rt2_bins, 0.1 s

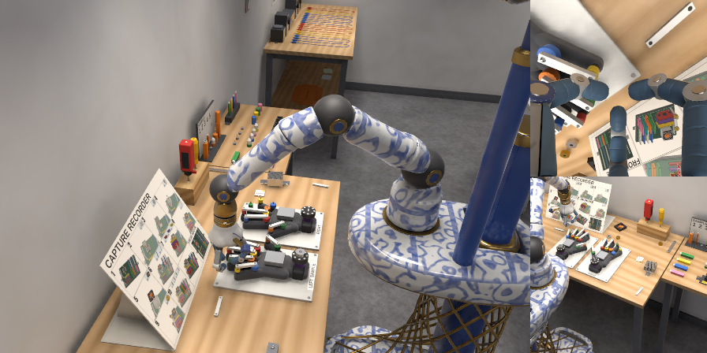R 556 192 85, 0 0 -100, 94 33 0, 23, tips 0 -20 133, 17 10 133, -17 9 133. Base. Camera 289 1164 1013, 14 -83 -54, -98 -18 3

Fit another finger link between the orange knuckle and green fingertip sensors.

0 129 142 120 128 129 115 212 128 128 128 128 128 128 128 128 128 128 128 128
